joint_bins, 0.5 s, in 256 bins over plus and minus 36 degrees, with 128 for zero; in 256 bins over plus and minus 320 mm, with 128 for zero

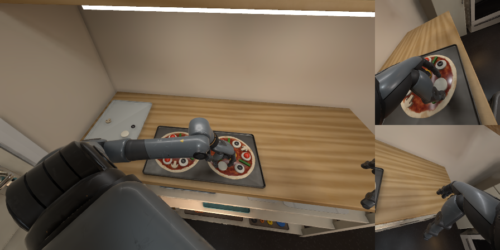R joints 36 85 -20 125 -113 80 -125, 488 -224 1094, 0 0 -100, 99 -12 0, 96, tips 17 -13 122, 29 106 123, 6 107 125, -18 107 121. L joints 5 51 -34 132 42 -61 19, 432 109 885, -13 -13 -98, -79 62 2, 23, tips 16 -20 123, 26 -74 125, 6 -44 66, -13 -42 59. Torso joints 697. Base. Head 38 48. Camera 112 49 1450, 53 41 -74, 62 -79 0

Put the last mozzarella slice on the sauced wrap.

128 128 128 128 128 128 128 255 128 128 128 128 128 128 128 128 128 128 128 128 131 133 136 137 136 119 134 83 128 130 128 128 126 128 128 128 130 128 128 130 128 128 128 128 128 128
